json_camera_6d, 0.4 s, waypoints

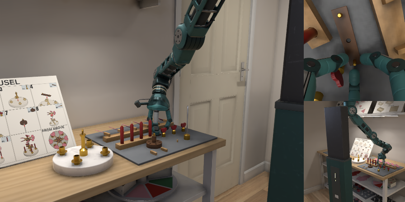R 27 126 1136, -1 98 18, 23 -18 96, 22, tips 0 -19 152, 17 10 152, -17 10 152. Base. Camera 1162, 0 -98 -18
{"arm": {"position": [0.027, 0.126, 1.136], "rotation": [-0.973, -0.048, 0.224, 0.229, -0.175, 0.958], "gripper": 0.022, "thumb": [0.000, -0.019, 0.152], "index": [0.017, 0.010, 0.152], "middle": [-0.017, 0.010, 0.152]}, "base": [0.000, 0.000, 0.000]}

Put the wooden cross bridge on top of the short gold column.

{"arm": {"position": [0.027, 0.126, 1.136], "rotation": [-0.973, -0.048, 0.224, 0.229, -0.175, 0.958], "gripper": 0.009, "thumb": [0.000, -0.011, 0.152], "index": [0.011, 0.006, 0.152], "middle": [-0.011, 0.007, 0.152]}, "base": [0.000, 0.000, 0.000]}
